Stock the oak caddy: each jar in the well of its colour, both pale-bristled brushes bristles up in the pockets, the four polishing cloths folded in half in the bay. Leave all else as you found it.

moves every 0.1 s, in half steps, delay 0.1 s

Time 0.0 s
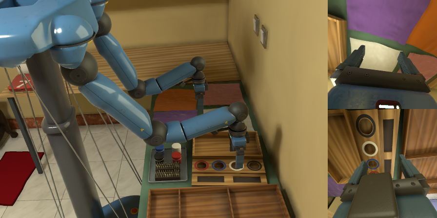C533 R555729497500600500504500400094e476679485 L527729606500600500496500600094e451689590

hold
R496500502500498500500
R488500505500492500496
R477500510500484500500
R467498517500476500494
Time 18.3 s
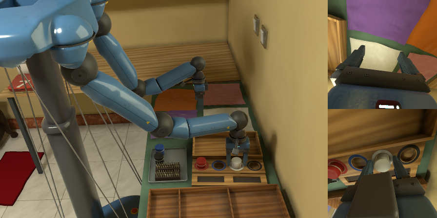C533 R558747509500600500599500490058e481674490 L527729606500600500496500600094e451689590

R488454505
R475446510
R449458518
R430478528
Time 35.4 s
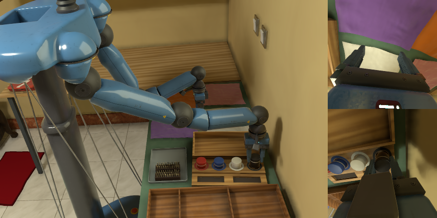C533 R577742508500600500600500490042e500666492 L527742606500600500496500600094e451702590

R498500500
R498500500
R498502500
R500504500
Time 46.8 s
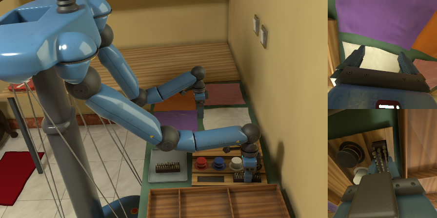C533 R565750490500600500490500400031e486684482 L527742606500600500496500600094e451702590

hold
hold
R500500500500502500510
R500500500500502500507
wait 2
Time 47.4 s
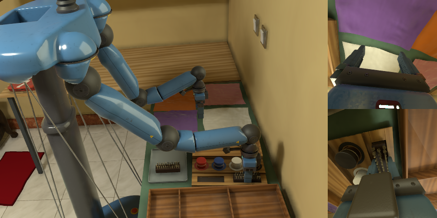C533 R565750490500600500490500401032e486684482 L527742606500600500496500600094e451702590

hold
hold
hold
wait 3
R498484500
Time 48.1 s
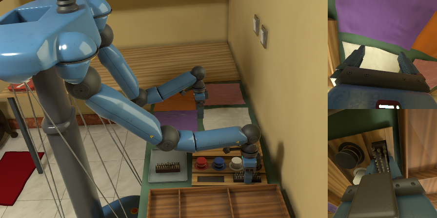C533 R565750490500600500489500401038e486684482 L527742606500600500496500600094e451702590

R496468500
R480458502
R460458503500500500503
R438472505
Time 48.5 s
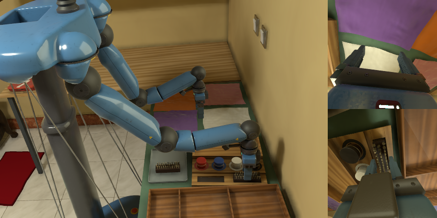C533 R563743491500600500490500401038e481688482 L527742606500600500496500600094e451702590

R420488507500500500505
R410498507
R408502508
R408502508
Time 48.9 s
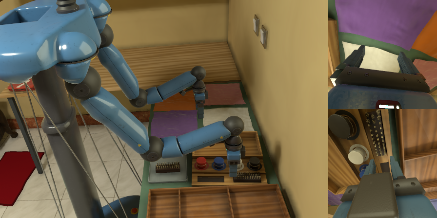C533 R545741492501600500490500401043e465698482 L527742606500600500496500600094e451702590

R408502510500500502505
R411500511
R411500511
R413500515
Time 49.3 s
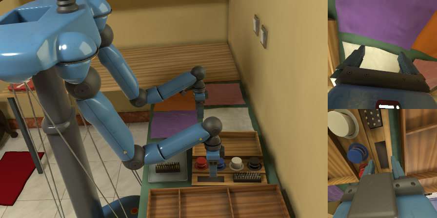C533 R526741494501600500490500401048e447705480 L527742606500600500496500600094e451702590

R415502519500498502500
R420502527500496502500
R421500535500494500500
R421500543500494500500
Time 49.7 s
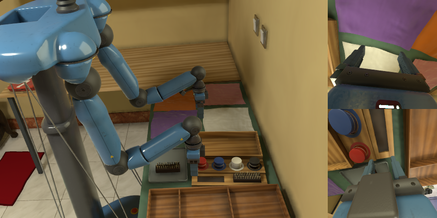C533 R505741500501600500492500400048e432707478 L527742606500600500496500600094e451702590

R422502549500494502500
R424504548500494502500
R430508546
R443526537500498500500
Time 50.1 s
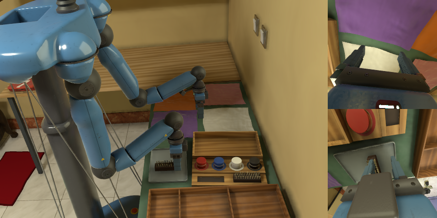C533 R490742509501600500496500400048e421707474 L527742606500600500496500600094e451702590

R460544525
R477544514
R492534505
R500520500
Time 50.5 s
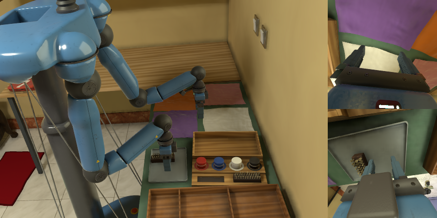C533 R483750514501600499497499400048e417707471 L527742606500600500496500600094e451702590

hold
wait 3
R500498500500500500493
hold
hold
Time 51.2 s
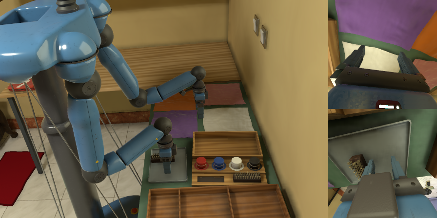C533 R483751514500600500497500400048e417707471 L527742606500600500496500600094e451702590

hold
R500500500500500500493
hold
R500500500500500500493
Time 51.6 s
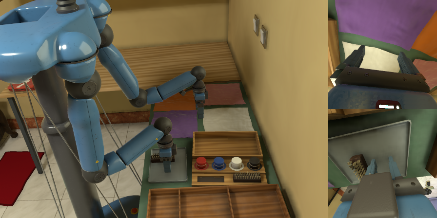C533 R483751514500600500497500400036e417707471 L527742606500600500496500600094e451702590

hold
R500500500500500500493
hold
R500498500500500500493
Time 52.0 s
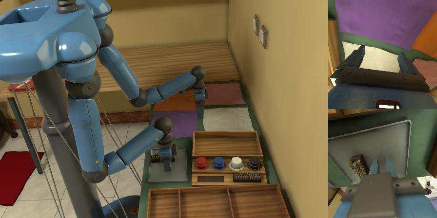C533 R483752514500600500497500400022e417707471 L527742606500600500496500600094e451702590

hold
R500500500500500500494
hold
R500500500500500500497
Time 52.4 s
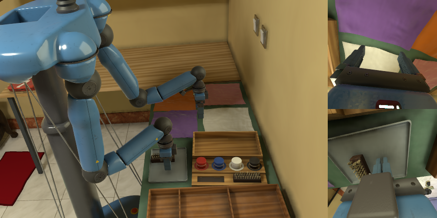C533 R483751514500600500497500400008e417707471 L527742606500600500496500600094e451702590

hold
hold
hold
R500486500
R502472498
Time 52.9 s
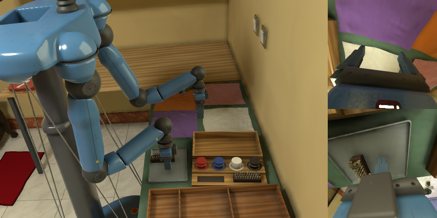C533 R483750514500600500497500400000e417707471 L527742606500600500496500600094e451702590

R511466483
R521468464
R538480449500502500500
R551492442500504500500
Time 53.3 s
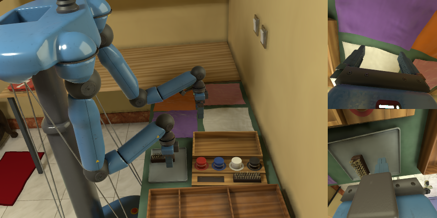C533 R488744507500600500496500400000e419707473 L527742606500600500496500600094e451702590

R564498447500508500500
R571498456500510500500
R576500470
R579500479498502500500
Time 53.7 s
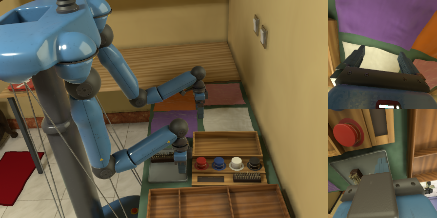C533 R503744498500600501491501400000e429707477 L527742606500600500496500600094e451702590

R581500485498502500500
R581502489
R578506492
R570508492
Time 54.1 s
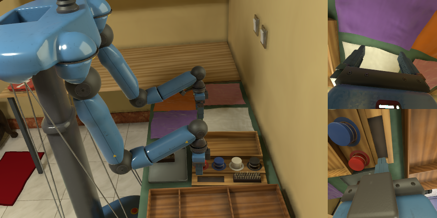C533 R522745495499600500490500401000e445705480 L527742606500600500496500600094e451702590

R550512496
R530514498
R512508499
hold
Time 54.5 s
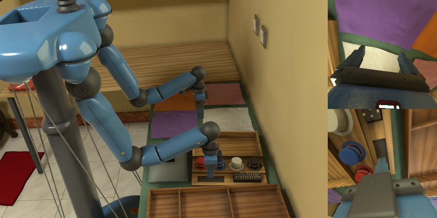C533 R528747494500600500490500401000e451704481 L527742606500600500496500600094e451702590

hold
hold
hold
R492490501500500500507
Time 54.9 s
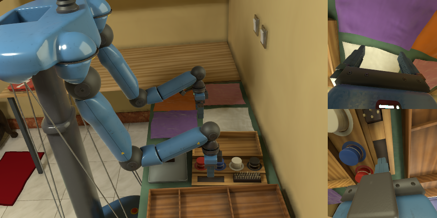C533 R528747494500600500490500401000e451704481 L527742606500600500496500600094e451702590

R480480502500500500517
R462476505
R445478513500500500532
R434484524
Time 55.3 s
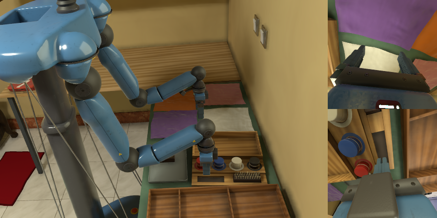C533 R520743496500600500490500401018e445705480 L527742606500600500496500600094e451702590

R428490532500500500524
R427496538
R431498542500498500504
R436500547500496500500
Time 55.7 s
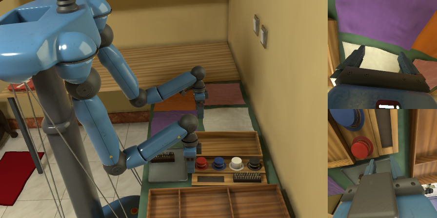C533 R505741504501600500490500400046e433707479 L527742606500600500496500600094e451702590

R440500551500494502505
R442500555502494502500
R445500559502494502504
R445500561500494500500
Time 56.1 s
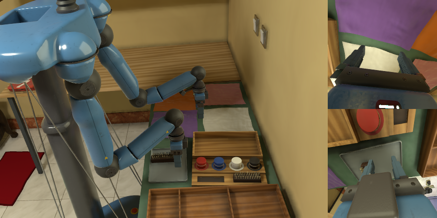C533 R492741516500600500495500400055e426708477 L527742606500600500496500600094e451702590

R445500559500496500500
R446502557502496502500
R450504552
R463504539
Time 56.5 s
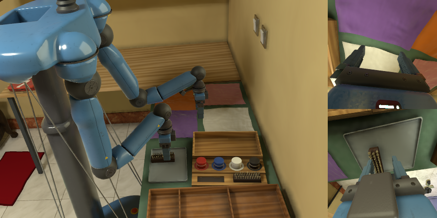C533 R480742528500600500498500400055e425708476 L527742606500600500496500600094e451702590

R478504524500500500500
R491502511
R498500504
hold
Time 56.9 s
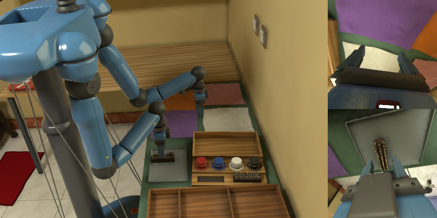C533 R477742531500600500498500400055e425708476 L527742606500600500496500600094e451702590

hold
R500508500
R500518500500500500495
R500530500
R498538502500500500493
